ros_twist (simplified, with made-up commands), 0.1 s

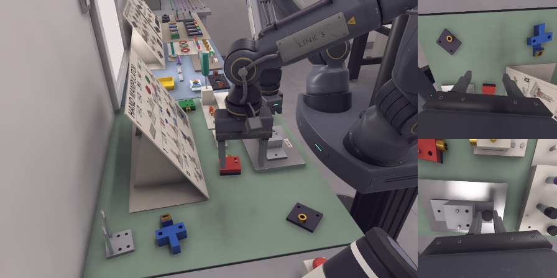R 327 -11 820, 0 0 -100, 14 -99 0, 24. L 458 243 907, 0 0 -100, 99 -12 0, 72. Base. Camera 587 753 1323, -10 -82 -56, -99 14 -4

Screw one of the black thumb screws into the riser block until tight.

right_twist: {linear: {x: -0.001, y: 0.004, z: -0.001}, angular: {x: 0.00, y: 0.00, z: -2.00}}
right_gripper: {position: 0.000}
left_twist: {linear: {x: 0.000, y: 0.000, z: 0.000}, angular: {x: 0.00, y: 0.00, z: 0.00}}
left_gripper: {position: 0.072}
cmd_vel: {linear: {x: 0.000, y: 0.000}, angular: {z: 0.00}}
